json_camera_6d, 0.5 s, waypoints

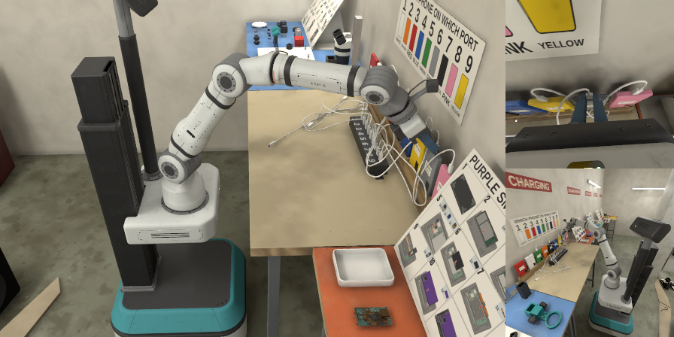R 440 -56 1081, 70 58 41, 1 57 -82, 11. Base. Camera 772, -1 -81 -59
{"arm": {"position": [0.440, -0.056, 1.081], "rotation": [0.713, -0.579, -0.394, 0.009, 0.571, -0.821], "gripper": 0.011}, "base": [0.000, 0.000, 0.000]}

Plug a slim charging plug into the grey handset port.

{"arm": {"position": [0.442, -0.055, 1.081], "rotation": [0.719, -0.575, -0.389, 0.011, 0.570, -0.822], "gripper": 0.000}, "base": [0.000, 0.000, 0.000]}
